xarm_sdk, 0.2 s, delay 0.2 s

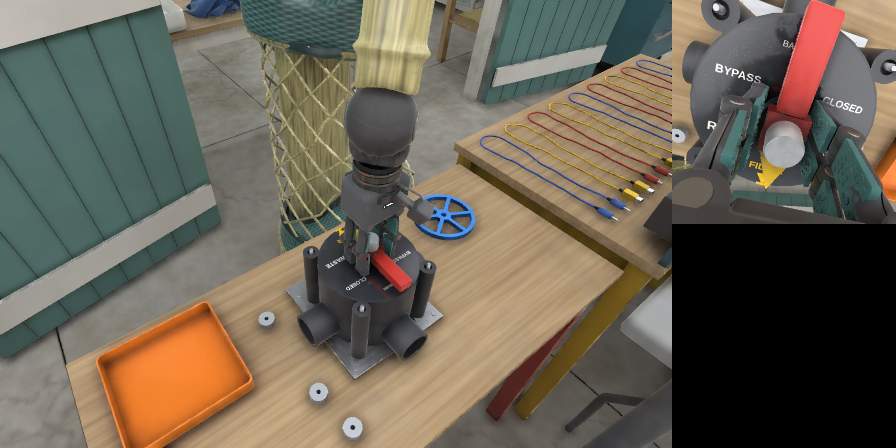R 521 -613 158, 0 -1 -100, -25 -97 1, 39. Camera 749 -975 645, -45 55 -71, 77 63 0
arm.set_servo_cartesian([521.4, -612.8, 157.5, 179.7, -0.3, -14.7])
arm.set_gripper_position(295)

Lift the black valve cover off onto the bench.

arm.set_servo_cartesian([521.5, -612.6, 179.5, 179.6, -0.3, -14.7])
arm.set_gripper_position(210)
